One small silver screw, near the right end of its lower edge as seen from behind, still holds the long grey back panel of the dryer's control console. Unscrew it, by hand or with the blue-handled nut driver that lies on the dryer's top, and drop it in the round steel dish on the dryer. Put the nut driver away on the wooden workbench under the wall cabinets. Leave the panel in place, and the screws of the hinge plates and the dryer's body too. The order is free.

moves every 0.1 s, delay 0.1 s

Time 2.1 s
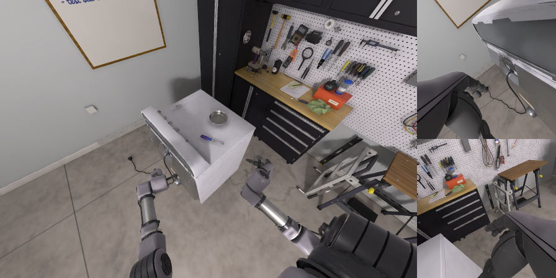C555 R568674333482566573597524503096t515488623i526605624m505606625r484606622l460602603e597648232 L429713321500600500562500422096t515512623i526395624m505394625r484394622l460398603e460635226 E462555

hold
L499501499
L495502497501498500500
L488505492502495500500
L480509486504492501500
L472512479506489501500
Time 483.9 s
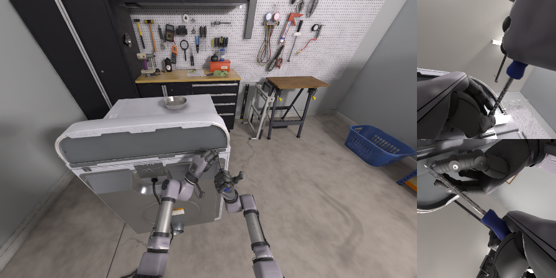C540 R522606328539408505408461499013t503511622i522541566m505536564r489537565l474533559e548646247 L508621361571504570497600497006t516462624i522438625m505445624r489463559l473464554e456642251 E500540

R507493501513509505500
R507492503i500502499m500506501l499502496
Ri500505499m500507502l499504499 Lm500498502
Rt500501501i500505499m500508502r500501491l499505501 Lm500497503
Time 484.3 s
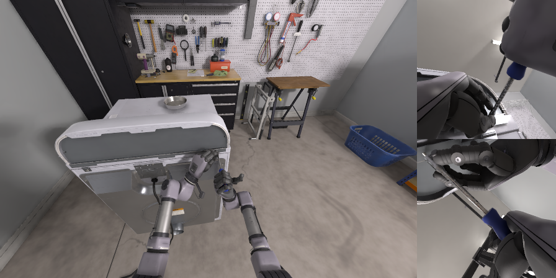C540 R522607327542409497409459497013t503511622i521540566m505538566r489537567l474531558e547641252 L508621361571504570497600497006t516463624i522438625m505445624r489463559l473464554e456642251 E500540

Rt503517501r500500490l499505500 Lm500497503
Rt506529500i500503495m500504497l499504499 Lm500500501
Rt508536495i500501494m500501493l499503496 Lm500502498
Rt510538487i500500492m500500491
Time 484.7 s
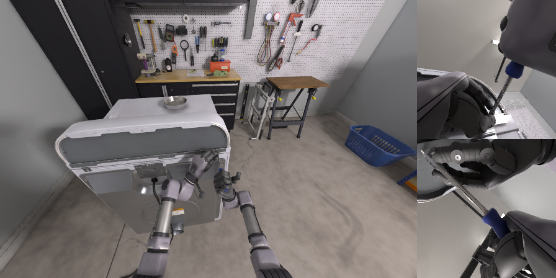C540 R522606327543410496410457497000t507532623i522542567m505541569r489535565l474533562e547640253 L508621361571504570497600497006t516462624i522438625m505443627r489463559l473464554e456642251 E500540

Rt511536480i500500491m500500490
Rt511532476m500501490 Lm500501499
R506494504506509501500t509526477
Rt508523478
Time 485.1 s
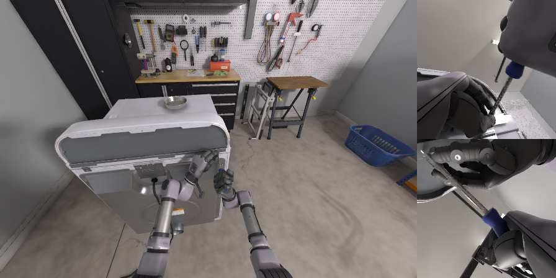C540 R522606327542409496409458496000t516561610i521540565m505540567r489534564l474532560e547640253 L508621361571504570497600497006t516462624i522438625m505444625r489463559l473464554e456642251 E500540

hold
Lm500501500
Lm500501501
hold
R505494504506509498500
R498492503509509482500 Lm500501499
R489490502513508464500 Lm500501498
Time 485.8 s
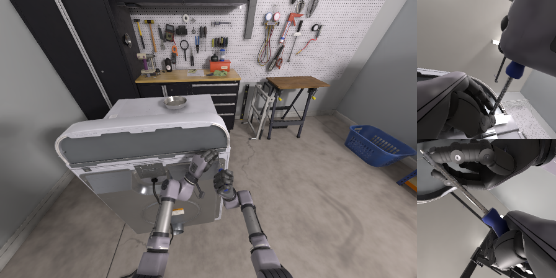C540 R521606327538408495408462496000t517562608i521540565m505540567r489534564l474532560e547640253 L508621361571504570497600497006t516462624i522438625m505444626r489463559l473464554e456642250 E500540

R484492502514508453500 Lm500501497
R484495502514507451500
R483499502515506450500
R482503503516505449500t507522480i500503499m500502497
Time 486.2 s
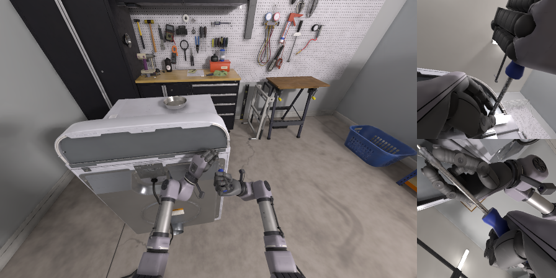C540 R510606325476404483404526494000t517562607i521539564m505538566r489533562l474533559e556642252 L508621361571504570497600497006t516463624i522438625m505444624r489463559l473464554e456642250 E500540

R484508504516505448500i500505499m500503496r500503495 Lm500500503
R486511505516505447500t508525478i500505499m500502494 Lm500503502
R490514506517504447500t508525477i500504497m500501492 Lm500503502
R493514507516502450500i500503496m500501491 Lm500500503
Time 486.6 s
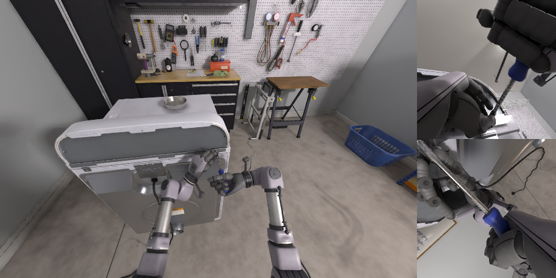C540 R501613323421445474443582500000t518565606i522542565m505540567r489531557l474532558e557640255 L508621361571504570497600497005t516463624i522438625m505447625r489463559l473464554e456642251 E500540

R496506507514501466500i500502495 Lm500497503
R499498507i500502493 Lm500493503
hold
hold
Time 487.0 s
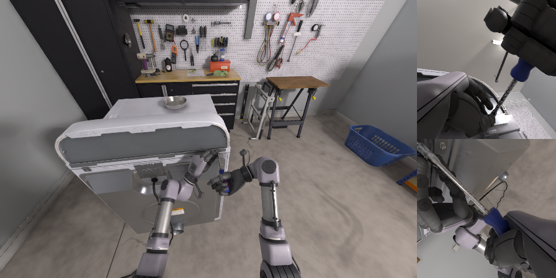C540 R499619323406477474475597505000t518564606i522542565m505540566r489531557l474532558e550636258 L508621361571504570497600497003t516461623i522438625m505448625r489463559l473464554e456642250 E500540

Rt502512492i500500498m500500496r499507504l499503498
Rt491477511i500500497m500501494
Rt490472510i500500495m500501491
Rt488464511i500502494r499507504l499504499
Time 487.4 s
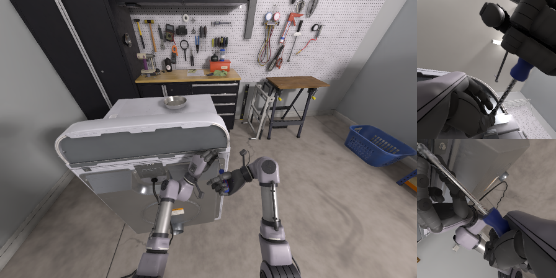C540 R499619323406477474475597504000t514554613i522541565m505539566r489532559l474532557e550636258 L508621361571504570497600497003t516461623i522438625m505447625r489463559l473464554e456642250 E500540

Rt488456507m500501491
Rt492468503r499507504l499505501
Rt496485499i500503496m500502493r499508503
Rt500501498m500503494r499508503l499506502
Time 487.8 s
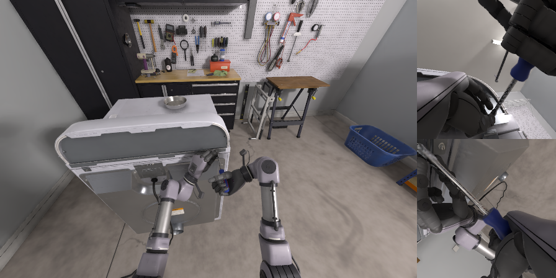C540 R499619323406477474475597504016t500508622i521540564m505538565r489533563l474532557e550636258 L508621361571504570497600497003t516461623i522438625m505447625r489463559l473464554e456642250 E500540

Rt501505500i500504497m500503496r500505498
R499493506510497497500
hold
hold
R501491510507507503500
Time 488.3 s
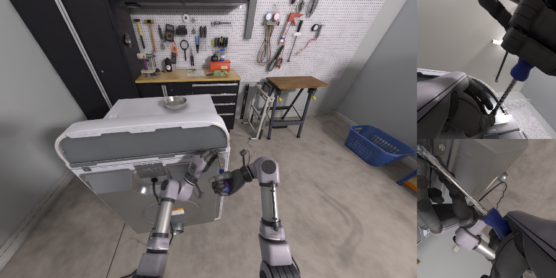C540 R499619323406478475476597504013t501512621i522541565m505538565r489538567l474533560e550636258 L508621361571504570497600497003t516461623i522438625m505447625r489463559l473464554e456642250 E500540

R502487514503516512500
R506481513499515529500
R512478511495509546500i500501496m500504498r500502497l500502496
R520479509494504554500i500501494m500505498 Lt500498500m500495501
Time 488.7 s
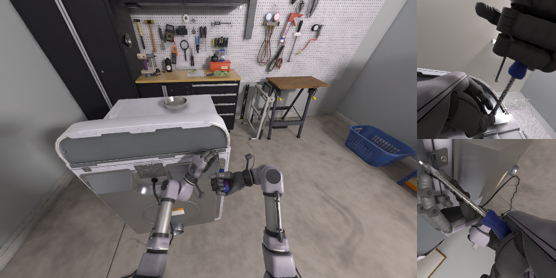C540 R499614326410456492456590506013t501512621i522542566m505539565r489539566l473536562e553643251 L508621361571504570497600497003t516460623i522438625m505447625r489463559l473464554e456642250 E500540

R525482509494502558500i500501492m500504497r500502496 Lm500493501
R529488509494501559500i500500491m500503495l500501496 Lm500493501
R529493510493501560500i500500491m500501493l500501495 Lm500493502
R530500510492501561500m500500491 Lm500493503
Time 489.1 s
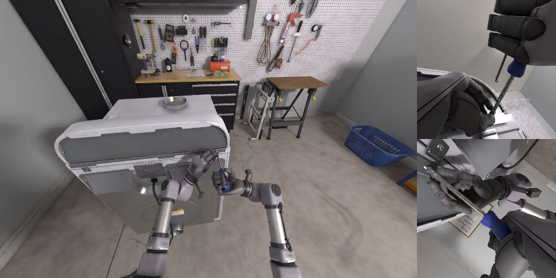C540 R510605328467405502405533500015t501512621i522543567m505542566r489540565l473537562e558648244 L508621361571504570497600497004t516460623i522438625m505444624r489463559l473464554e456642250 E500540

R528506509494501557500 Lm500501500
R519506503508504538500i500498497m500497498r500501497 Lm500505499
R510503498520509517500i500498497m500496498r500501497l500501496 Lm500506499
R505499499519508506500i500498497m500495498
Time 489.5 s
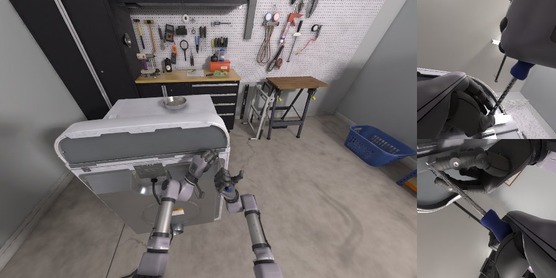C540 R522605329538408506408462501017t501510621i522543565m505542565r489541563l473538560e548645247 L508621361571504570497600497007t515462624i522438625m505441626r489463559l473464554e456642251 E500540

Rt500503500i500498496m500497497r500501496
Rm500500496 Lm500502499
Ri500501495m500503495 Lm500503499
Rt500504501i500502499m500504498r500496494l500499493 Lm500503498
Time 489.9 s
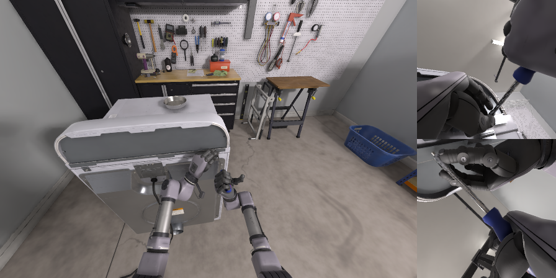C540 R523607327540409495409460501015t502509621i521540564m505537565r489542564l473538562e548641252 L508621361571504570497600497006t515463624i522438625m505444626r489463559l473464554e456642251 E500540

Rt501513502i500504499m500505499r500495495l500500492 Lm500504498
Ri500505500m500505499r500494495
Rt501511501i500505499m500504498r500496493
R502491503t500508500i500502498m500502497r500499492
